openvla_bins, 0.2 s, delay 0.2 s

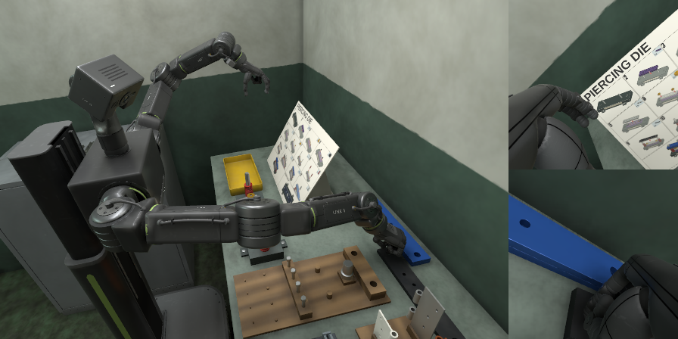R 381 233 824, 9 84 54, 98 1 -18, 0, tips 18 37 68, 14 41 105, 5 37 62, -8 33 56, -19 32 51. L 8 -295 1098, 9 84 54, -98 18 -12, 65, tips 13 0 104, 20 -78 105, 5 -78 105, -8 -34 56, -18 -33 50. Base. Camera 680, -9 -84 -54

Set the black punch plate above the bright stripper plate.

128 125 124 128 128 128 0 128 128 128 128 128 128 128 128 128 128 128 128 128 128 128 128 128 128 128 128 128 206 128 128 128 128 128 128 128 128 128 128 128 128 128 128 128 128 128 128
